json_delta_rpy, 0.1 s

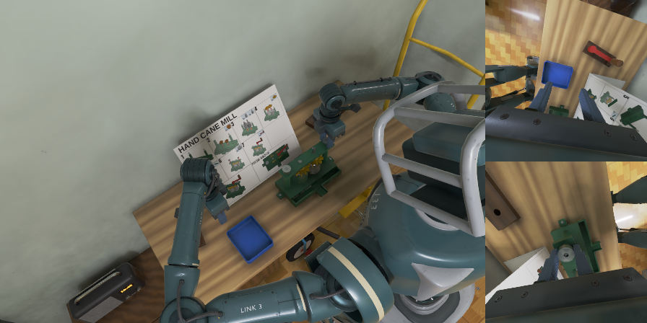R 437 -124 153, 0 0 -100, -99 15 0, 29. L 399 330 256, 0 0 -100, 100 3 0, 52. Base. Camera -23 404 1053, 53 -23 -82, -57 -81 -14

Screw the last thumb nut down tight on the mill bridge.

{"right": {"grip": 0.35}}
